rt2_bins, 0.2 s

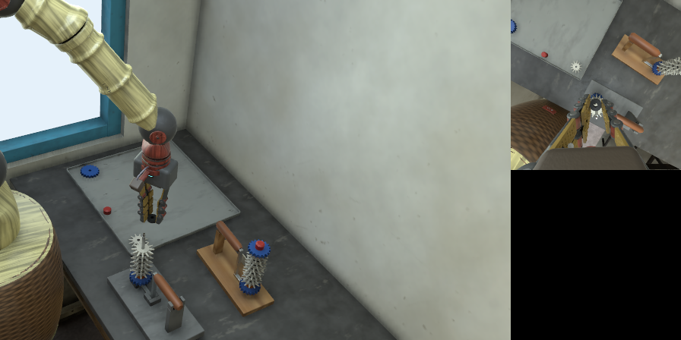R 395 -133 243, 6 5 -100, 56 -83 -1, 22. Base. Camera -174 -1085 1295, 53 58 -62, 81 -56 17

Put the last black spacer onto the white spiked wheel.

0 118 121 128 128 128 128 255 128 128 128
